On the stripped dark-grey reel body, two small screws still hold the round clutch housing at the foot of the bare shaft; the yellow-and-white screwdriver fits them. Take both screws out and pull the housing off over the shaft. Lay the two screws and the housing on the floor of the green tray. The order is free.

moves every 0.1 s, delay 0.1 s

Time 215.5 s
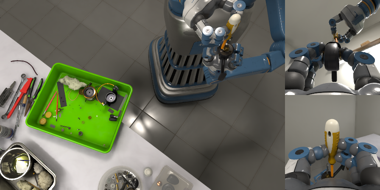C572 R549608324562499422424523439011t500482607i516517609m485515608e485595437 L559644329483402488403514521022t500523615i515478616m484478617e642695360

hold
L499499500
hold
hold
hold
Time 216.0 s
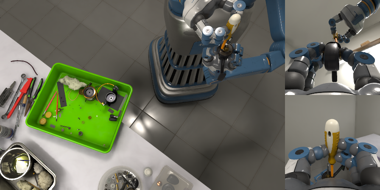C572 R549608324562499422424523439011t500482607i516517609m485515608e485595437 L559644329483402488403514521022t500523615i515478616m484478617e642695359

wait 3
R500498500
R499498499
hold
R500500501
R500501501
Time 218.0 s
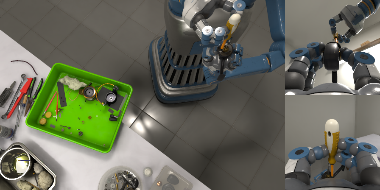C572 R549607324562499422424523439011t500482607i516517609m485515608e485595437 L559644329483402488403514521023t500523615i515478617m484478617e642695359

R500501500
hold
Ri499491494
hold
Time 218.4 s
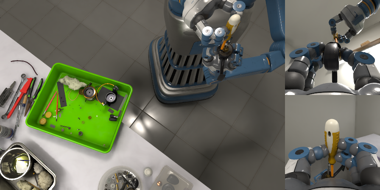C572 R549608324562499422424523439011t500482607i516517609m485515608e485595437 L559644329483402488403514521023t500523615i515478617m484478617e642695359

hold
R500499500
R499498500
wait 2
R500500501
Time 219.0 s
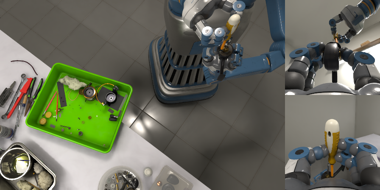C572 R548608324562499422424523439011t500482607i516517609m485515608e485595437 L559644329483402488403514521023t500523615i515478617m484478617e642695359

R501501501
hold
R500501500
hold
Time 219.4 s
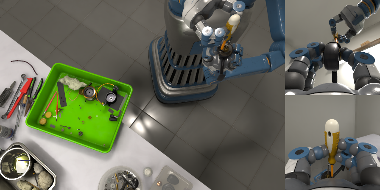C572 R549608324562499422424523439011t500482607i516517609m485515608e485595437 L559644329483402488403514521023t500523615i515478617m484478617e642695359

Li490513493m511513493
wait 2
R500498501
R499497500
L500498501
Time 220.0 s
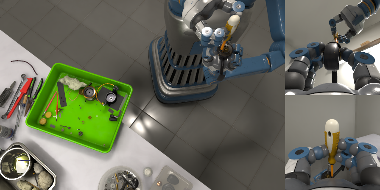C572 R548608324562499422424523439011t500482607i516517609m485515608e485595437 L559644329483402488403514521023t500523615i515478617m484478617e642695360

R500500500
hold
R501501501
hold
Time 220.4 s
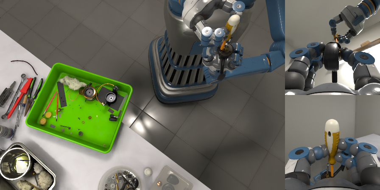C572 R548608324562499422424523439011t500482607i516517609m485515608e485595437 L559644329483402488403514521023t500523615i515478617m484478617e642694359

R500501501
L500499500
hold
hold
R500498500501503500500
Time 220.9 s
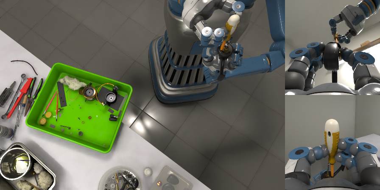C572 R548608324562499422424523439011t500482607i516517609m485515608e485595437 L559644329483402488403514521023t500523615i515478617m484478617e642695359

R500496500501505500500 L500499500499500500500
L500499500497500501500
R500499501500501501500 L499500499496501502500
R500501500 L499500499496501502500
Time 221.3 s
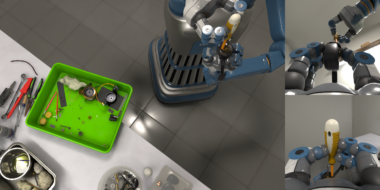C572 R549607324559500419421523443011t500482607i516517609m485515608e487594438 L559644329484402490403514521023t500523615i515478617m484478617e642694359

R500501501 L500500500497500501500
hold
R500500501 L500499500
R500500500
hold
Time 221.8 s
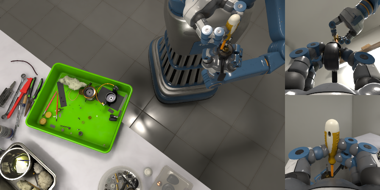C572 R548608324559500419421523443011t500482607i516517609m485515608e487594439 L559644329485401494403513521023t500523615i515478617m484478617e640694358

hold
hold
R500498500
R500497500
hold
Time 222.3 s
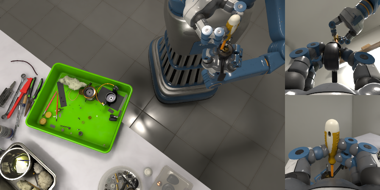C572 R549608324559500419421523443011t500482607i516517609m485515608e488594439 L559644329485401494403513521023t500523615i515478617m484478617e640694358

R500500501
R500501501
hold
hold
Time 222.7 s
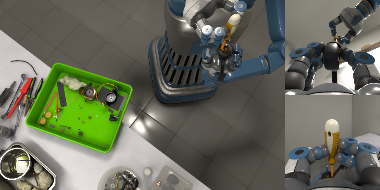C572 R549607324559500419421523443011t500482607i516517609m485515608e487594439 L559644329485401494403513521023t500523615i515478617m484478617e640694358

hold
hold
R501500500 Li491513492m512513493
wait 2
R500500501
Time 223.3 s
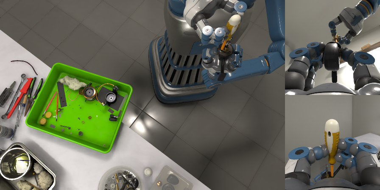C572 R549608324559500419421523443011t500482607i516517609m485515608e488594438 L559644329485401494403513521022t500523615i515478617m485478617e640694358

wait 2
R500500501
hold
R500500501
hold
R500500502
hold
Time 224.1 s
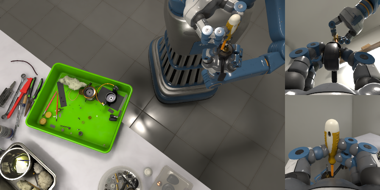C572 R549608324559500419421522443011t500482607i516517609m485515608e488594439 L559645329485401494403513521023t500523615i515478617m485478617e640694359

hold
hold
R500499501
R500499502
hold
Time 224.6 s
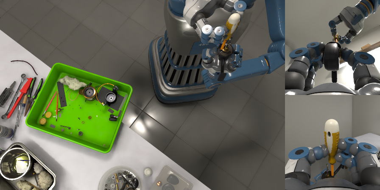C572 R549608325559500419421523443011t500482607i516517609m485515608e488594439 L559645329485401494403513521023t500523615i515478617m485478617e640694358

hold
hold
R500499500
R500498501
R500498503498500498500
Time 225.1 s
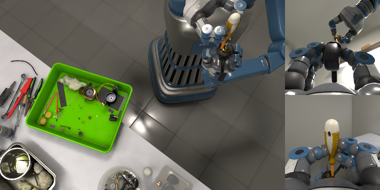C572 R549608325559500419421523443011t500482607i516517609m485515608e487594439 L559644329485401494403513521023t500523615i515478617m485478617e640694358

R498498505495500497500
R497499507492501497500
R496500508491501496500
R497501507493500497500
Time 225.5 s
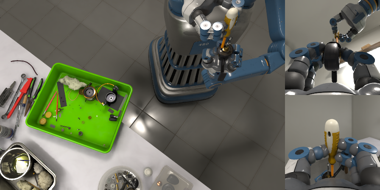C572 R548607327558490419421521442011t500482607i516517609m485515608e489593441 L559644329485401494403513521023t500523615i515478617m485478617e640694358

R498501505495500498500
R499501503
R500501502499500499500
hold
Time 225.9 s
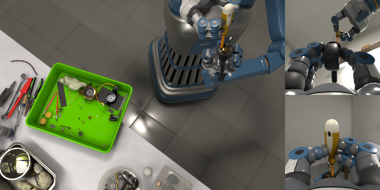C572 R547608329557484420422519440011t500482607i516517609m485515608e490593442 L559644329485401494403513521023t500523615i515478617m485478617e640694358

hold
hold
R500500500
hold
R500501500
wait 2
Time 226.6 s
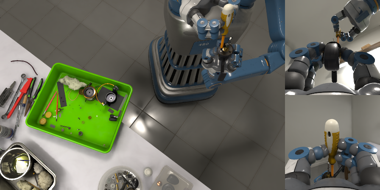C572 R547608329557483420422520440011t500482607i516517609m485515608e490593442 L559644329485401494403513521022t500523615i515478617m485478617e640694358

R499500500
hold
R499500500
R499500500
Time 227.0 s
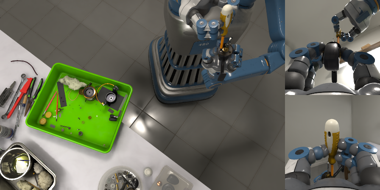C572 R547608329557483420422520440011t500482607i516517609m485515608e490593442 L559645329485401494403513521023t500523615i515478617m485478617e640694359

R499500500
R499500501
hold
hold
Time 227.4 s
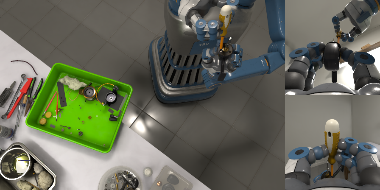C572 R546609329557483420422520440011t500482607i516517609m485515608e490593442 L559644329485401494403513521023t500523615i515478617m485478617e640694358

hold
R502499497502500502500
R504499495505499503500e496502497
R506500493507498504500e494503495
R506500492508498505500
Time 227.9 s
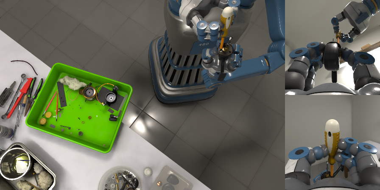C572 R547609328558487420422520441011t500482607i516517609m485515608e490593441 L559644329485401494403513521023t500523615i515478617m485478617e640694358

R505500493508499505500
R503500495506499503500
R501500498503500502500
R500500500501500501500
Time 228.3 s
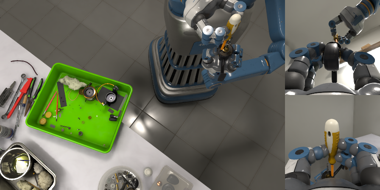C572 R549608325560500420422522441011t500482607i516517609m485515608e487594438 L559645329485401494403513521022t500523615i515478617m485478617e640694358

hold
hold
R500500500500499500500 L500499499501508501500
R501500500499497500500 L501499498502516502500
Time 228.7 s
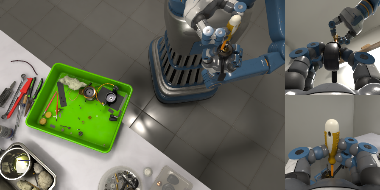C572 R549608324560501420422522441011t500482607i516517609m485515608e487594438 L559645329485401494403513521022t500523615i515478617m485478617e640694358

R500500500499496499500 L501498496504526503500
R500500500499494499500 L501498495506536503500
R500499501499493499500e492504492 L500499494507543504500
R500500501499492500500 L499499493508547504500
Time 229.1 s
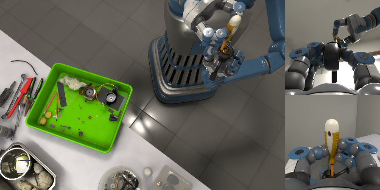C572 R549608324565499424426522436011t500482607i516517609m485515608e485595436 L560645327486401493418508557022t500523615i515478617m485478617e640691357

R500500500499492500500 L498499494508549504500
R500500500499492499500 L498500494508550504500
R501500500498492499500 L496500494508550504500
R500500500498492499500e501498490 L494499495508549504500
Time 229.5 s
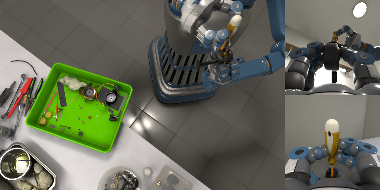C572 R549609324574498433434521427011t500482607i516517609m485515608e484595433 L559645324486401491478494597022t500523615i515478617m485478617e638687356

R500500501499492499500 L494499497508549504500
R500500501499492500500 L493500498508550504500
R500500500498492500500 L492500499508550504500
R500500500498492499500 L493499500508550504500
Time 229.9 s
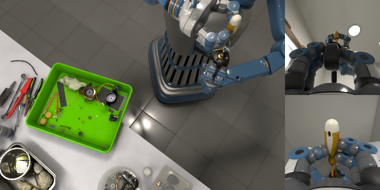C572 R549609324582496442444520420011t500482607i516517609m485515608e486594429 L556646322485402490551483585022t500523615i515478617m485478617e636684354

R500500500499491499500 L493499502508550503500
R500499500499492500500 L493499503508549503500
R500500500498492500500 L494499504509549503500
R500500501499492499500 L494499506508550503500
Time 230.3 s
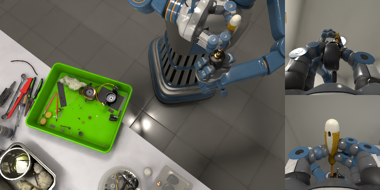C572 R549608324588494453455519413011t500482607i516517609m485515608e489591423 L553646323483402491595481524022t500523615i515478617m485478617e633681353

R500500500499492499500 L496498507508550504500
R500500500498492499500 L497498507508549504500
R501500500498492499500 L498498508508549503500
R501500500499492500500 L500498508508550503500
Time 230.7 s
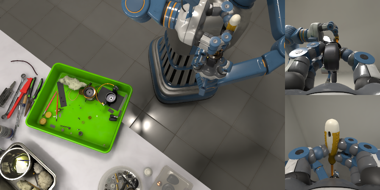C572 R549609324593492464466517408011t500482607i516517609m485515608e495588416 L551646325482402492586488450022t500523615i515478617m485478617e632679352

R501500500499492500500 L502497508508550503500
R500500501498492499500 L502497507508549503500
R500499500498492499500e534492474 L503497506508549503500
R500499500498492499500 L504497506507550504500
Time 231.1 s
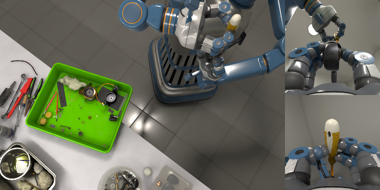C572 R549609324597491476478516404011t500482607i516517608m485515608e505584408 L552646328481402494528501404022t500523615i515478617m485478617e633677352

R501500500498491499500 L506497505507550504500
R500500500499492499500 L506497503508549503500
R501500500499492499500 L507497501507546503500
R501500501498493499500 L506497502506542503500
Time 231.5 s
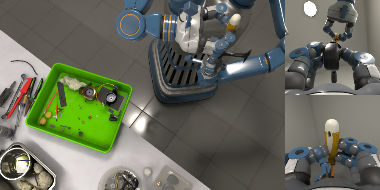C572 R549609324599490489490514402011t500482607i516517608m485515608e517583397 L554646330483401495454512412022t500523615i515478617m485478617e634674352

R500500500499495499500 L505498501505534502500
R500500500500496500500e500503492 L504498500504525502500
L502499500502513501500
R500500500499499500500 L500501501500504500500
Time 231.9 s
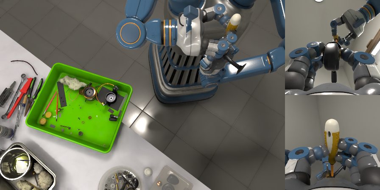C572 R549609324599489497499513401011t500482607i516517608m485515608e520584392 L556645330485401495416515448022t500523615i515478617m485478617e635673352

L500502501
L500502500
L500502501
hold
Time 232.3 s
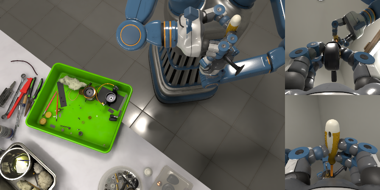C572 R549609323599489498500513401011t500482607i515517609m485515608e520584391 L557646330485401496414515451023t500523615i515478617m485478617e635673352

R500499501
hold
hold
R500500501500502500500 L499499501498489500500
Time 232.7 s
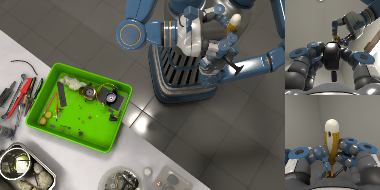C572 R549609324599489498500512401011t500482607i516517609m485515608e520584391 L557647331485401496414515451023t500523615i515478617m485478617e635674352

R500500501501504500500e490498510 L497500501496477499500
R499499501501506500500e486498515 L494500501494466498500
R499499500501507500500 L493500500493457498500
R500499501501508500500 L493500498493452498500
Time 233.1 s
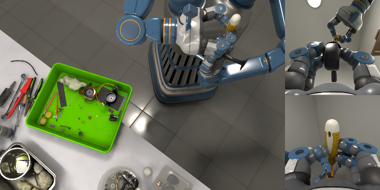C572 R549609324599489491493513401011t500482607i516517609m485515608e516583395 L555647331485401497441512420023t500523615i515478617m485478617e634675352

R500499501501509501500 L494500497492449497500e497502500
R499499501502509501500 L494500496491448496500e498501500
R499500501502508500500 L495500495491449497500e496503500
R500500500501508501500 L497501494492449497500
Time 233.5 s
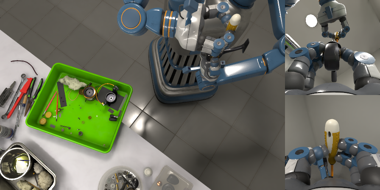C572 R549609324597490478480516403011t500482607i516517609m485515608e509583405 L552647329483402497514501401023t500523615i515478617m485478617e632677352

R500500500501509501500i500492495m501494496 L498500493492448497500
R499499501502509500500 L499499493491448497500
R499499501502508500500 L500500493491448497500
R500499501501508501500 L502500493492448497500
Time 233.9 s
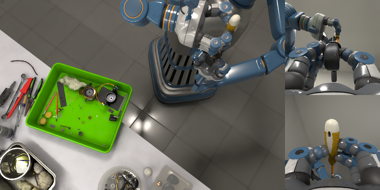C572 R549609324594491466468518407011t500482607i516517609m485515608e498586414 L551648326482402496580488441023t500523615i515478617m485478617e632679352

R500500501500509501500 L504499494492449496500
R499499503500509500500 L505498495492449496500
R498499503500509499500 L507498495491448497500
R498500504499509499500 L507498496491448497500
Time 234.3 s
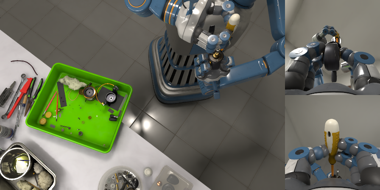C572 R549609324588491454456518412011t500483607i516517609m485515608e491590422 L553647323481402493596480517023t500523615i515478617m485478617e634682353

R499500504498509499500 L507499498491448496500
R499499504498509499500 L508498500491449496500
R499500505498509498500 L508498501491449496500
R498500505498509498500 L507498503491448497500
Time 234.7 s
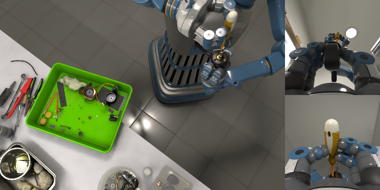C572 R548609326581488442444517419011t500483607i516517609m485515608e486593429 L557647322481402491554482582023t500523615i515478617m485478617e637685355

R498500505498509498500 L506497504491448497500
R498500505498509498500 L506498505491449496500
R499500504499509498500 L505498506491449496500
R499499503499509498500 L503498508490448496500e504506503
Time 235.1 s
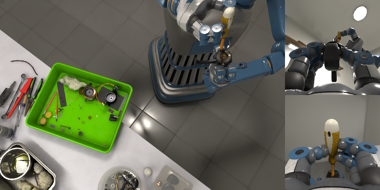C572 R547609328571484432434517427011t500483607i516517609m485515608e482597434 L559646324482402490478494597023t500523615i515478617m485478617e640689357

R499500503499509498500 L502498508490449496500e503496499
R499501503500508498500 L501498507491453496500e502498500
R500500502501507499500 L500498506492458497500e502505503
R500500501501505499500 L499500505494466498500e499508503
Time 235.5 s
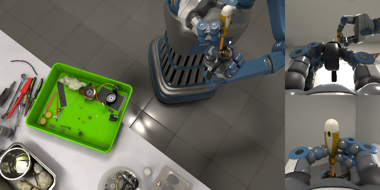C572 R547609329562482423426519436011t500483607i516517609m485516608e484597438 L560646327483402491418509557023t500523615i515478617m485478617e642690358

R500500500501504499500 L499499504495474498500e499506502
R500499500501503500500 L499499503497483499500e500503501
L499499502498490499500
hold
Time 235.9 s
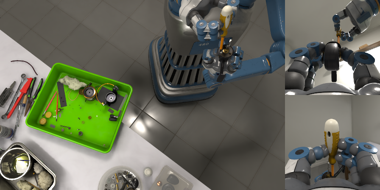C572 R547609329557483420422520440011t500483607i516517609m485516608e486596440 L560646328484402491404514524023t500523615i515478617m485478617e641693359

L500499500500499500500
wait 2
R500500501 Li491512494m510513493
R501501501i499492496m499493496
hold
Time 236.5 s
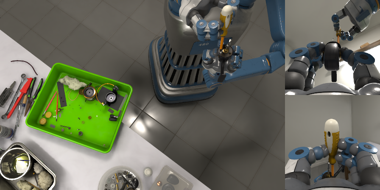C572 R547609329557483420422520440011t500483607i516517609m485516608e486596440 L560646328484402491404514522023t500523615i515478617m485478617e641693359

hold
R500501500
hold
hold
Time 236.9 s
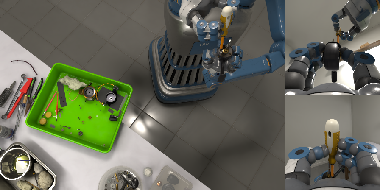C572 R547610329557483420422520440011t500483606i516518609m485516608e486596440 L560646328484402491404514522023t500523615i515478617m485478617e641693359

hold
R499500501
R498500500
hold
R499500500
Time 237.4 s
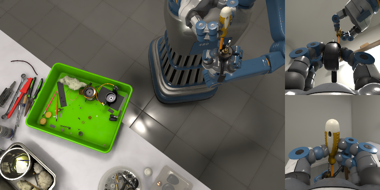C572 R546610329557483420422520440011t500483606i516518609m485515608e486596440 L560646328483402491404514522023t500523615i515478617m485478617e641693359

hold
hold
R500498500
R500497500
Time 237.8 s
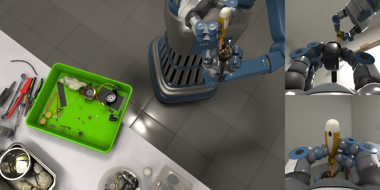C572 R546610329557483420422520440011t500483606i515518609m485515608e486596440 L560646328484402491404514522023t500523615i515478617m485478617e641693359

R501497500
R502498499
R501500499
hold
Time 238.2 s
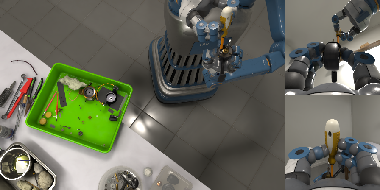C572 R547609328557483420422520440011t500483606i516518609m485515608e486595440 L560646328484402491404514522023t500523615i515478617m485478617e641693359

Ri500491494
hold
hold
R501500500
